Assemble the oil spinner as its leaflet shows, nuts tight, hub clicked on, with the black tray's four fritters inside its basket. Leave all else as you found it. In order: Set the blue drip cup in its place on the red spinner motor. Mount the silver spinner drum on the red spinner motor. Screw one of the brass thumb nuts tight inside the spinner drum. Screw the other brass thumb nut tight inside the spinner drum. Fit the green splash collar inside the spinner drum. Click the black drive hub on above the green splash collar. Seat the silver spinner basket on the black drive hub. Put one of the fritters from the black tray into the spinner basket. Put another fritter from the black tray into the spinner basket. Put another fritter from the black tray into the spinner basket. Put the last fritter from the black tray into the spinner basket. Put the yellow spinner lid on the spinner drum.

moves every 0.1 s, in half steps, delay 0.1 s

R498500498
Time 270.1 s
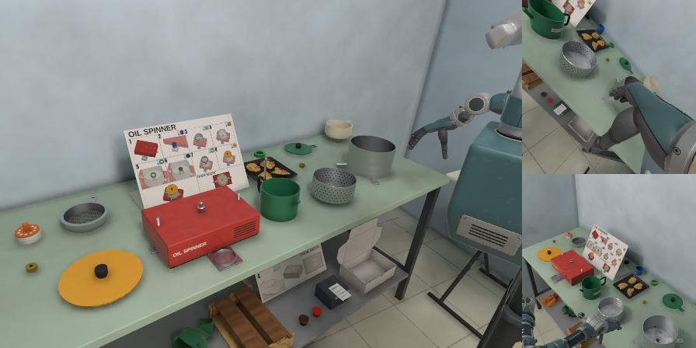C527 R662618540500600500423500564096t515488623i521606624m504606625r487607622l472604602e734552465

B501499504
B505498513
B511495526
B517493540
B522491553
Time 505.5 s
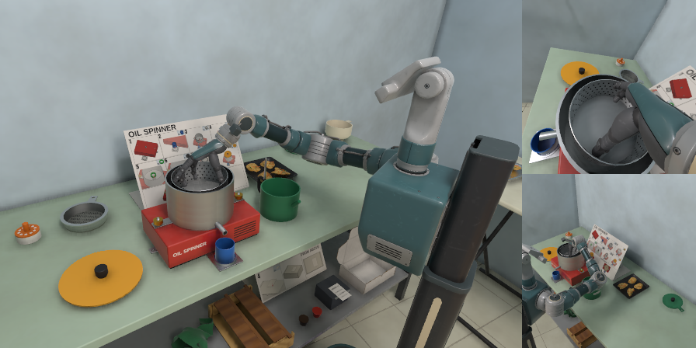C527 R468629480499595468400496492096t512484621i523625614m504599625r486623616l472570609e561618529

R500502496500510500500
R500502496500516500500
R500502496502520498500
R500502496502520500500
R500502496500520500500
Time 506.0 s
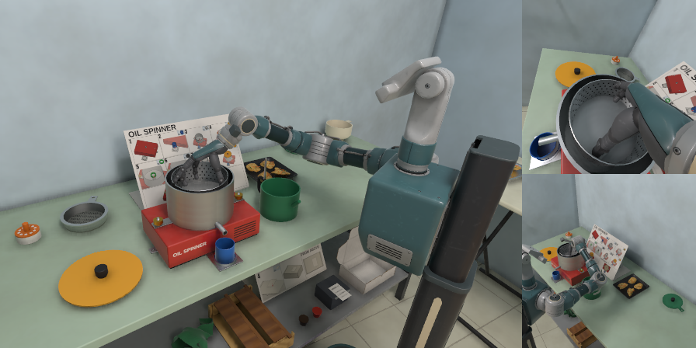C527 R468629479496595468400496501096t512484621i523625614m504599625r486623616l472570609e562618529

R500502496500520500500
R500502496500520500500
R500502494502520500500
R500500496500520500500
R500500496500520500500
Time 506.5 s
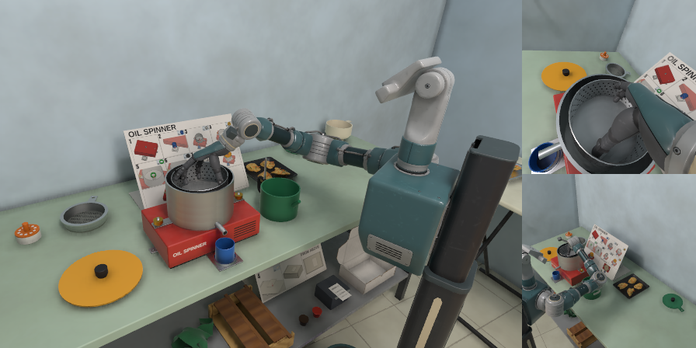C527 R468629479490595470402496519096t513484621i523625614m504599625r486623616l472570609e561618529

R500502496500520500500
R500500496502520500500
R500500496502520500500
R502498496502520500500
R502498496500520500500
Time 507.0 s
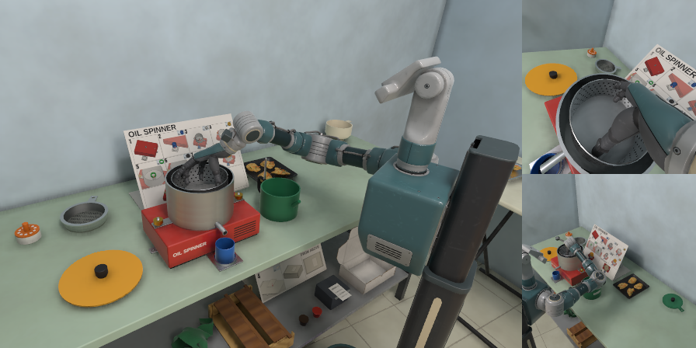C527 R467629479485595472407496536096t513484621i523625614m504599625r486623616l472570609e560617528

R500498496500520500500
R500500496500518500500
R502500496502518500500
R502502496500520498500
R502502496500520498500
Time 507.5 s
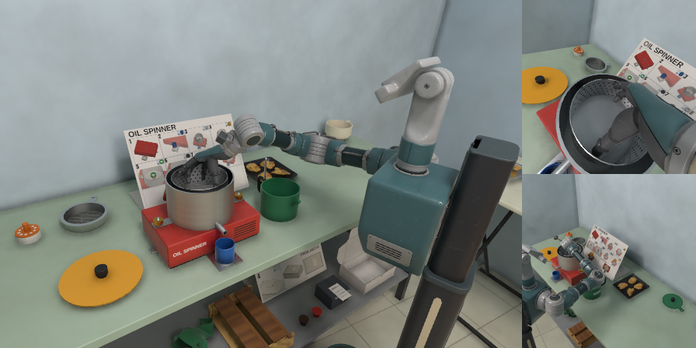C527 R467629479480595475414495551096t513484621i523626613m504599625r486623616l472570609e558617526

R500502496500520498500
R500502496500520500500
R500502496500520498500
R502502498500520498500
R500502496500520498500
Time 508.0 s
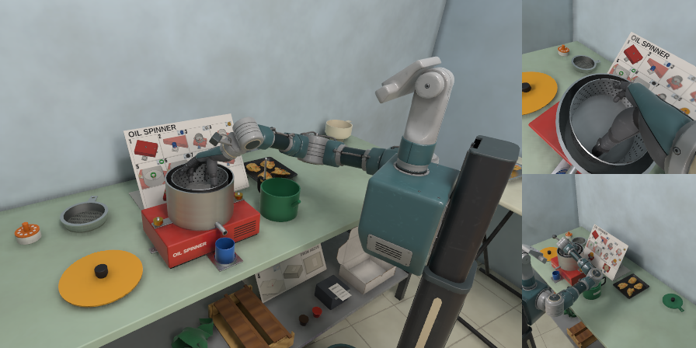C527 R467629479476595479424495565096t513484621i523626613m504599625r487624615l472570609e556616523

R500502496500520500500
R500502496500520500500
R500502496500520498500
R500502496500520498500
R500500496500520500500
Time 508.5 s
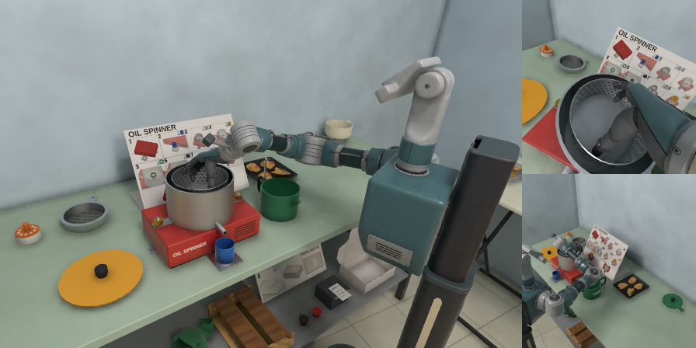C527 R466629479473595483437496577096t513484621i523626613m504599625r487624615l472570609e553615520

R500500496500520500500
R500502498500520498500
R500500496500520498500
R500500496500516500500
hold
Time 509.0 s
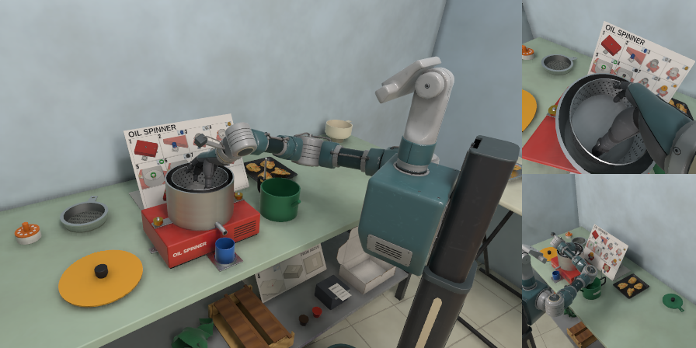C527 R466629479471595489451496587096t513484621i523626613m504599625r487624615l472570609e550614515

R502500498
hold
R502500498
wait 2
R502502498e500492502
R502504498e500484504
R502508498e504484510
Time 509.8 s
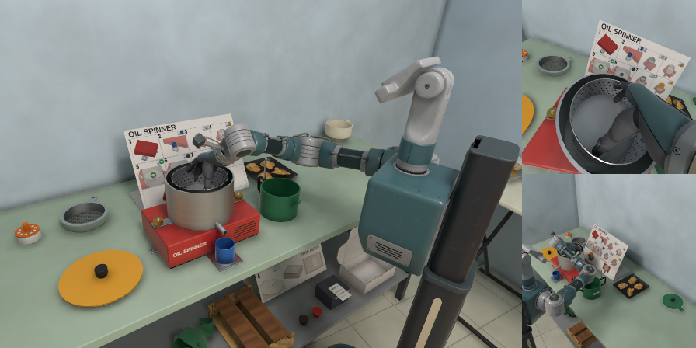C527 R466629479470595490454495589096t512484621i523626613m504599625r487624615l472570609e549613514

R502512498e500488504
R502514498e504492508
R500496498t503483492i501500501r497502498e498504496
Rt505483491i501497502r494505495
Rt505483491i502496503r493505495
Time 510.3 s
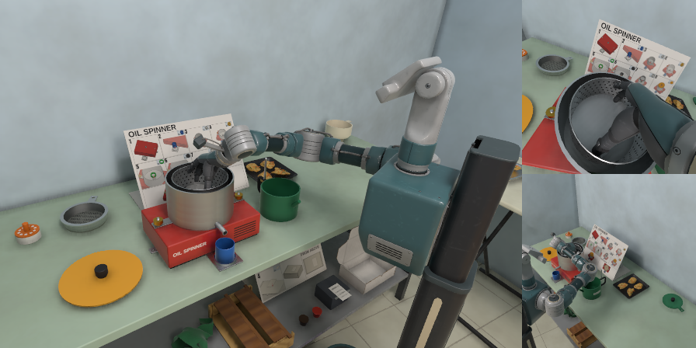C527 R466630479470595490454495589096t513484621i523626613m504599625r487623615l472570609e550610516

Rt505484491r493507494
Rt501484491r495511492
Rt497484491i501504497r498512493
hold
R502500496
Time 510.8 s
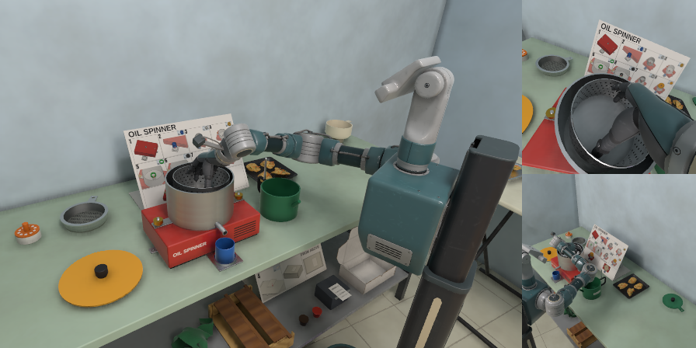C527 R466630479470595490454495589096t511482620i524621617m504599625r482621615l472570609e549611515

Rt503486493i498507496r505502500
R502500498t504484492i497506496r508501501
R502502498500506498500t505483491i496506496r510500501
R500502496500514498500t505484491i498507495r506503499
R500502494500518500500t504484491r500506496
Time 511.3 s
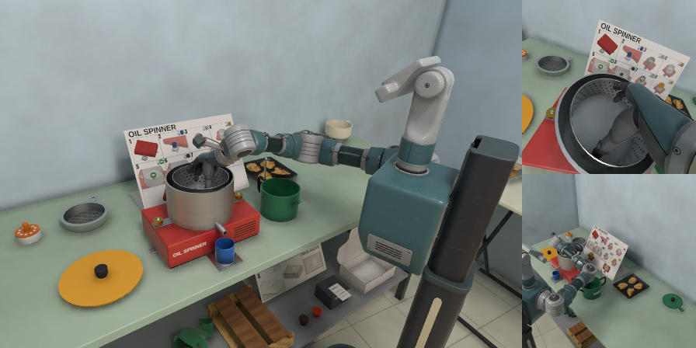C527 R466630479470595490456495590096t512482620i522624615m504599625r490622616l472570609e549611515

R500500494498520500500t504483490i501509494r493508494
R500500496498522500500
R500500496498522500500t502486493i504503498r492503498
R500500496500522500500t503487494i507505497r489504498
R500500496500520500500t503487494i509505496r489505497
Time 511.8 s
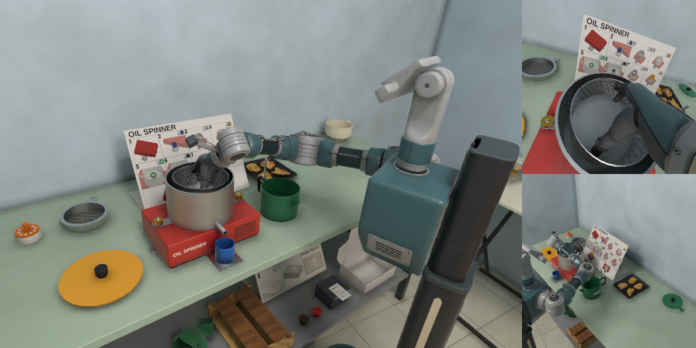C527 R465630479468595495472496596096t514483621i521625614m504599625r489623615l472570609e546611510

R500500496500520500500t504489495i509505496r489508495
R500500498500522500500t505488494i506505495r493511493
R500502498500522500500t505486493i503507495r497512492
R500500498500522500500
R500500498500520500500
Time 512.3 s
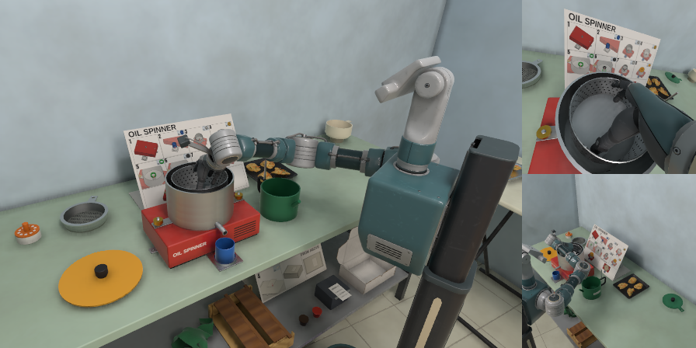C527 R465630479468595501490495599096t516486622i529627613m504599625r481623615l472570609e543610504

R500502500500522500500
R500502500500522500500
R500502500500522500500
R500500500500516500500
hold
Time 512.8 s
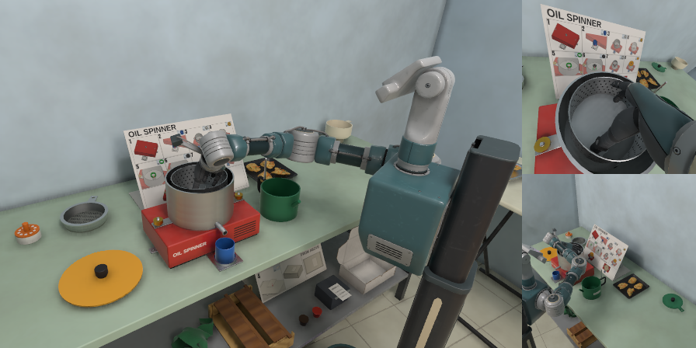C527 R465630479469595507509495600096t517486623i529628613m504599625r482624615l472570609e541602500

hold
hold
R502502498e502482502
Re502480502
R502504500
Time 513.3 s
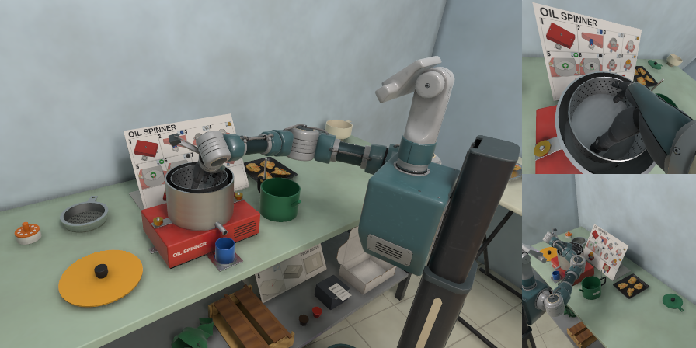C527 R465630479469595508512495599096t517486623i529628612m504599625r482624615l472570609e541599499

R500508500e500492500
R500510500e502490502
R502496498e500504500
Rt497481490i490497502r505502499
Rt495480489i489496502r508502498
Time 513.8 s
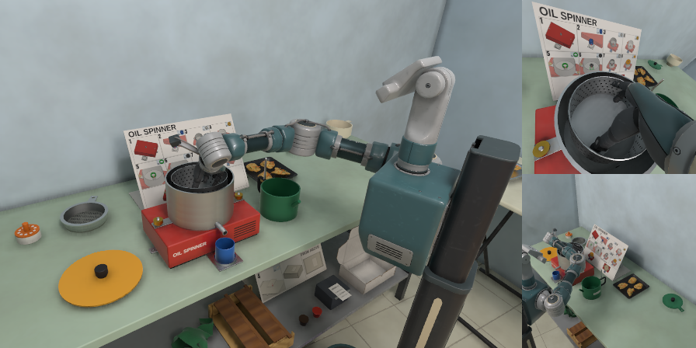C527 R465631479469595508512495599096t518486623i529628612m504599625r482624615l472570609e542597499

Rt494480489i489496502r510503497
Rt496483489i493498500r506506494
Rt498486491i502502499r499510493
R500498496498500500500t503488493i505494504m500497500r496495502
Rt507493498i505495504r494485506
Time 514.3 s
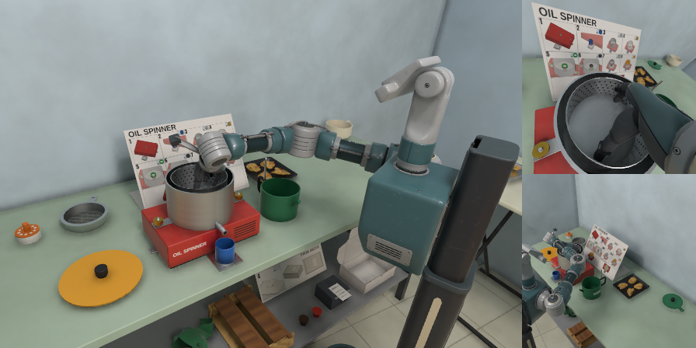C527 R465630479469595508512495599096t508479618i517622615m504599625r493620615l472570609e542597499

Ri503496503r492484506
Rt503497499i500502499r492484505
Rt499499499r499486503
Rt500497498i503496502r503491501
Rt502498499r504496499
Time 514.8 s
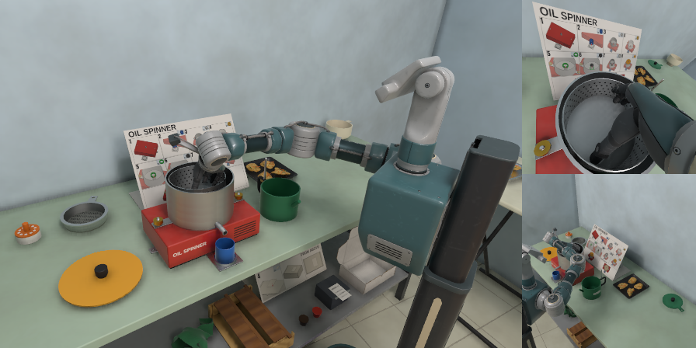C527 R465630479469595508512496599096t513475617i521617619m504596625r483600622l472570609e541597499

Rt502498499i503496502
Ri502498501r501501499
hold
R502500498
Rr500501500
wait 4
R502500500
hold
hold
hold
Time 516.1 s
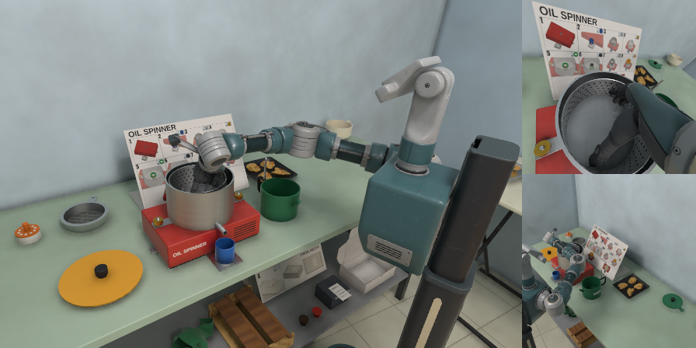C527 R465631479469595508512496599096t515473616i525610623m504596625r487597621l472570609e542598499

R502498498502486496500t500518508i496493503m500503500r500503500l500519500e507488512
R502498498504472492500t500520508i496491503l500530496e511472520
R504498498504464490500m500503500e515466527
R504500496504464490500i499495501e515466523
R502498496504462490500t500504501i500499500
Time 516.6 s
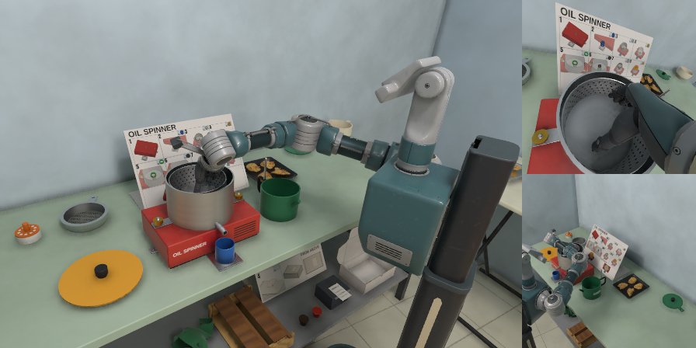C527 R465631479473596504493494600093t515492624i521601626m504599625r487599621l472598606e543593502

R502498496504462490500i500499500
R502498496504464490500
R502498496504464490500i500499500
R502498494504464490500
R502498496504464490500
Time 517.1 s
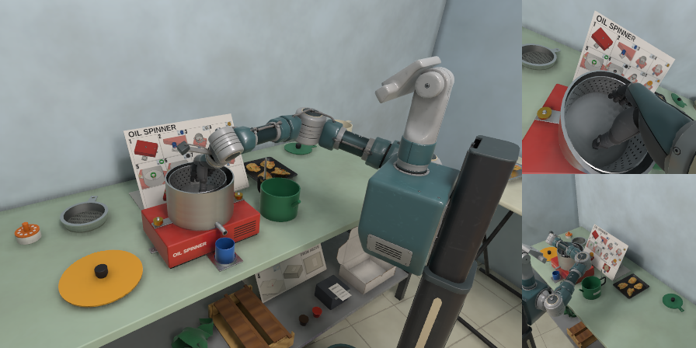C527 R465630478482598500461493592089t515495625i521599626m504599625r487599621l472598606e547590508

R502500496504464492500e513494521
R502500496502462492500
R502498494502462490500
R502498494504464490500
R502500494504464490500
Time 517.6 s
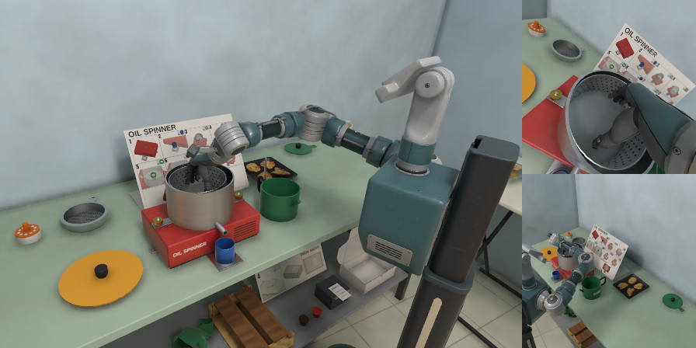C527 R466630477491600498433495574089t515495625i521599626m504599625r487599621l472598606e550589514

R502500494504464490500
R502498494504464490500
R500498494504466492500
R500500496502476496500
Re502498504
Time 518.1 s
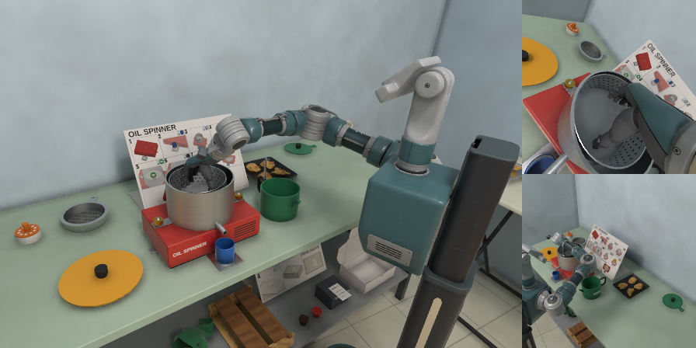C527 R466630476499600500414499550089t515495625i521599626m504599625r487599621l472598606e552589517

R502500498500498498500
hold
R502498498500500500500
R502498498
hold
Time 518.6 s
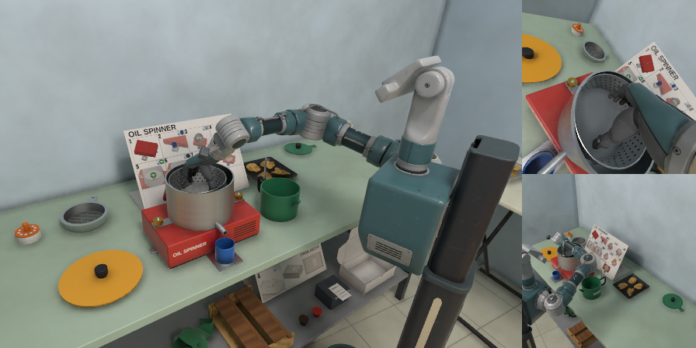C527 R466630476500600500412500548089t515495625i521599626m504599625r487599621l472598606e552589517

Rt498487496i501514496r499511498l498495502
Rt497478491i502515495r499516496l496489504
Rt497478491i502514495r499515495l495490504
Rt498485492i501507497r499512496l496497501
Rt498490494i500507497r499508497
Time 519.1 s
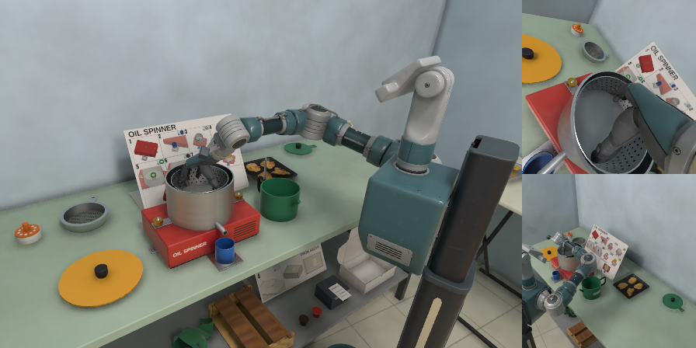C527 R466630476500600500412500548096t512476618i523614621m504599625r486615617l469586610e552589517

Rt498490493i500507496r499508497l499502500
Ri500506496r498512494
Rt501489493i500507496r498514492
Rt503489494i501509495r497514492l501497500
Rt505489495i501513492r497514492l502496501
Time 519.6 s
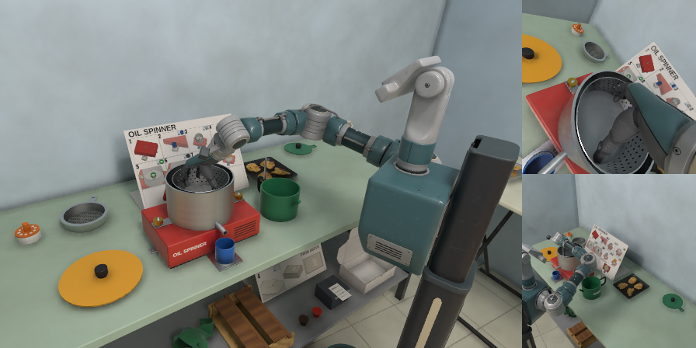C527 R466631476500600500412500548096t509479618i523618619m504599625r486618617l467587610e552589517

Rt507489495i502513491r497514491l502495501
hold
hold
hold
hold
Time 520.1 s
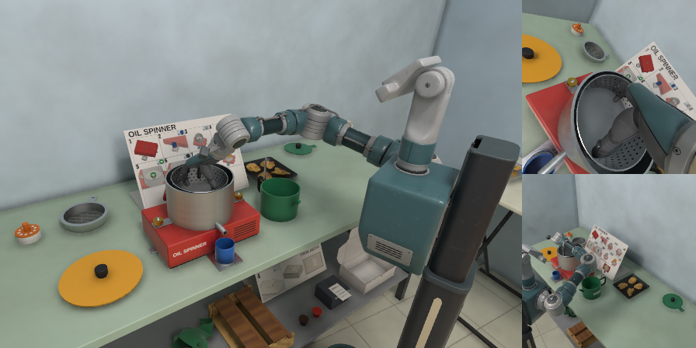C527 R466630476500600500412500548096t513484621i523623616m504599625r486623614l469582611e552589517

R498500498
hold
hold
hold
R500498502498500498500
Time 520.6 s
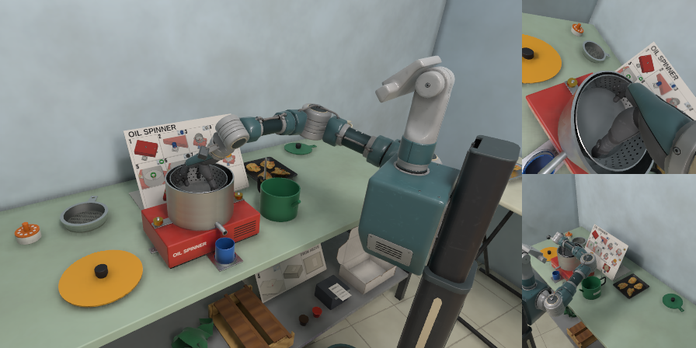C527 R466630476500600500412500548096t513484621i523623616m504599625r486623614l469582611e552589517

R500494506496500496500
R502494510496500494500
R502494510496500494500
R502494506
R502496502
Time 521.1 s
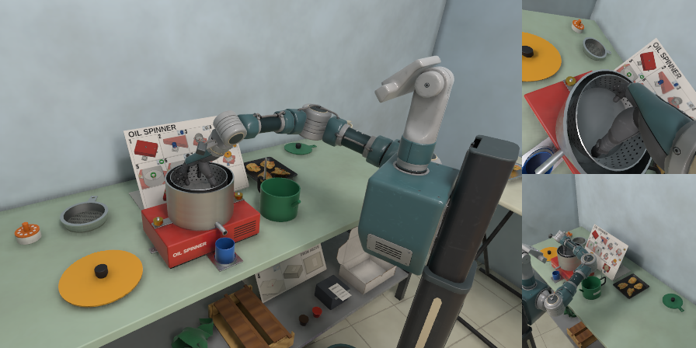C527 R466630478505600496413506548096t514484621i523623616m504599625r486623614l469582611e552589517

hold
R502498500500500500500
hold
hold
hold
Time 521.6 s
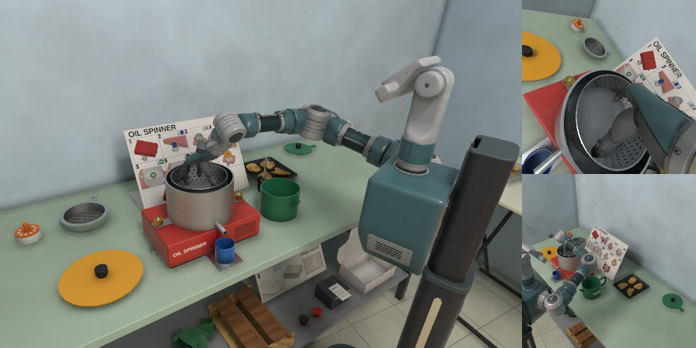C527 R466630478505600496413506548096t514484621i523623616m504599625r486623614l469582611e552589518

hold
R504500498
R504502500
R504504500
R502506498
R502508498
R500512498
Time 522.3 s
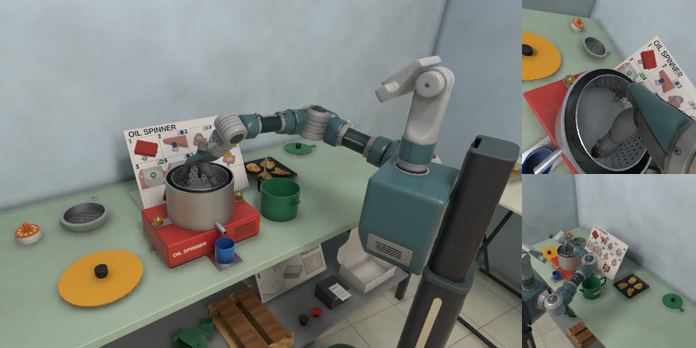C527 R467631478505600496413506548096t513484621i523623616m504599625r486623614l469582611e553590518

R500500498
hold
hold
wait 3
R500498500500500500500
R500500500
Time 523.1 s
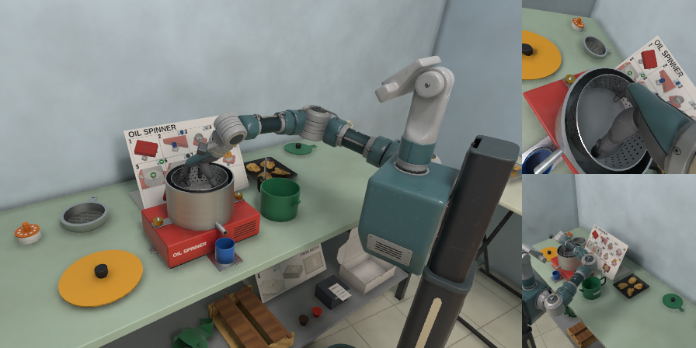C527 R466631478505600496413506548096t514484621i523623616m504599625r486623614l469582611e552590518

R502502500
R502506498
R500508498
R500508498500494500500
R502508498500486500500
R502506498500482500500
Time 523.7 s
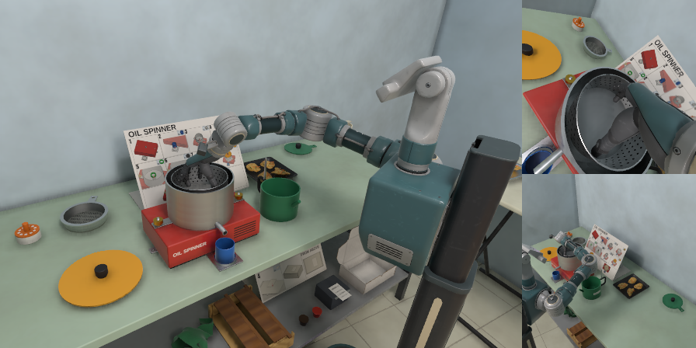C527 R466631478505600496412506547096t514484621i523623616m504599625r486623614l469582611e552591518

R502506498500480500500
R502504498500480500500
R504504498500480500500
R504504498500480500500
R504504498500478500500
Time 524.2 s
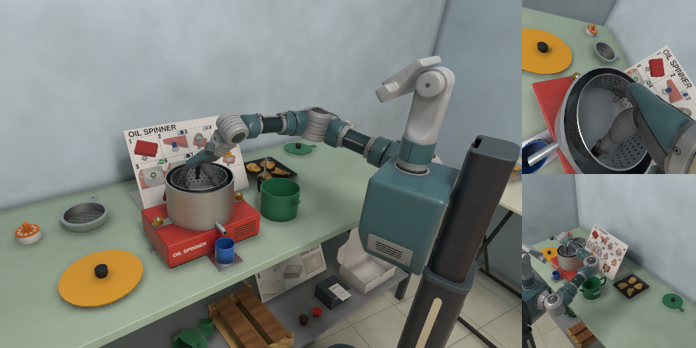C527 R467632479506600497406506532096t514484621i523623615m504599625r486623614l469582611e554592521

R504504498500478500500
R502504498500480500500
R502500498500480500500
R502500498500480500500
R502502498500480500500
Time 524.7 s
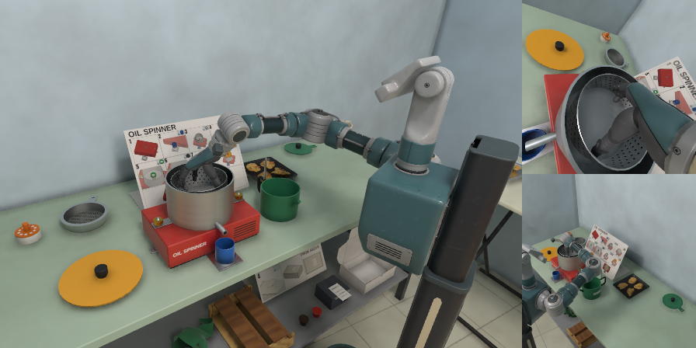C527 R467633479506600498401507515096t514484621i523623615m504599625r486623614l469582611e556595524

R502504498500480500500
R504504498500480500500
R502506498500480502500
R502506498500482502500
R502508498500480500500
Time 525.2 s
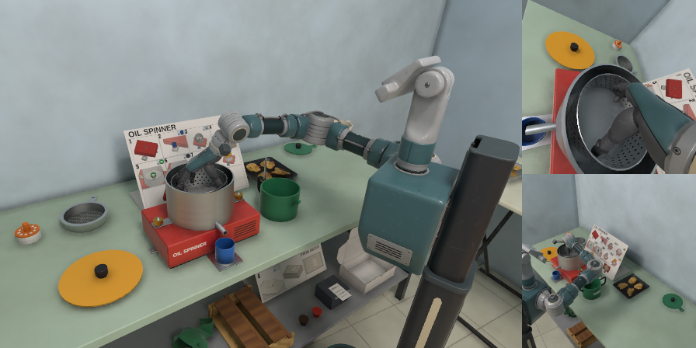C527 R468634479507600499400507497096t514484621i523623615m504599625r485623614l469582611e557598526

R500500498500502500500
R498500496500508500500t501483491i502506496r502502500l500498500
Rt501482490i503506496r502500502
Rt503482490i503506496r502499502l501498500
Rt502482490i502506496r502502500l501498500
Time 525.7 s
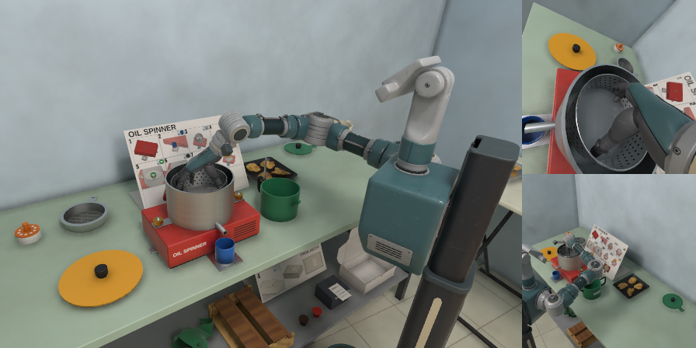C527 R467634479506600499400505495096t515483621i524622616m504599625r486621616l469580611e557598526

Rt500483490i501506496r500507496l501497500
R504500496500508498500t497483490i500506496r498511493
R504500496500516498500
R502504496500516498500
R502506498t501486493i498507495r497505496l501498499
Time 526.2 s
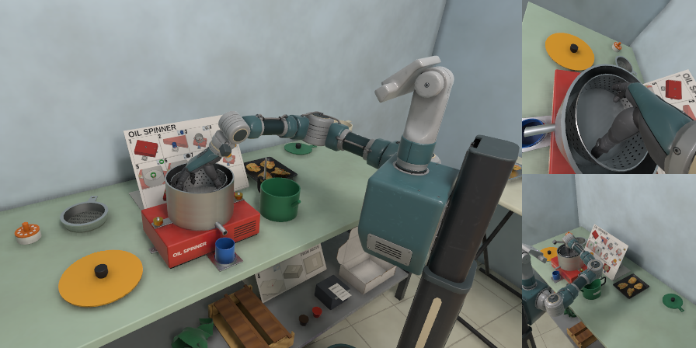C527 R467634479505600498400505500096t513483621i524622616m504599625r487622616l470577611e557598526

R502510498t503486493i497506496r495506495
R502512498t504486493r494505495l501497499
R500500498500500500500t504485492r495508494l501496499
Rt504484491i501506496r496511493l501496499
Rt504483491i503506496r499510494
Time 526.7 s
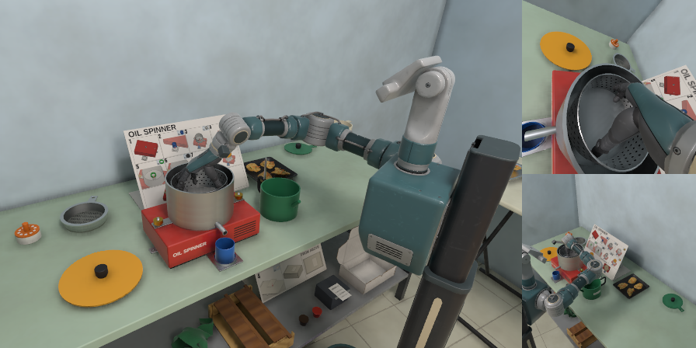C527 R467635479505600498400505504096t514483621i521623616m504599625r484621615l472573610e557598525

hold
R502496498
hold
R502498498502500498500t505497499i500491505m500497500r502491505
Rt505502501i499491505r502485506
